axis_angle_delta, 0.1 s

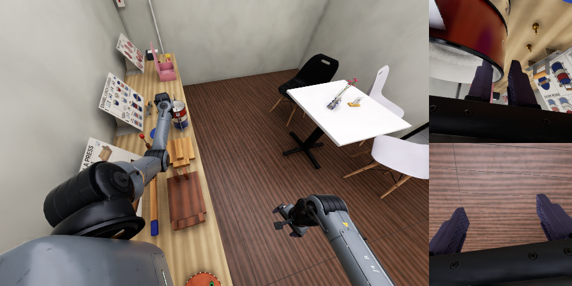R 515 -15 89, 0 0 -100, 0 100 0, 94. L 303 896 163, 12 60 -79, -98 22 1, 24. Base. Head 60 54. Camera 197 63 823, 29 51 -81, 87 -50 0

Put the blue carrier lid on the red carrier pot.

left position: -0.3 -0.1 3.0; rotation: -0.61 0.35 0.71 0.7; gripper: 5.0
base: 0.0 0.0 0.0
head: -0.1 0.0
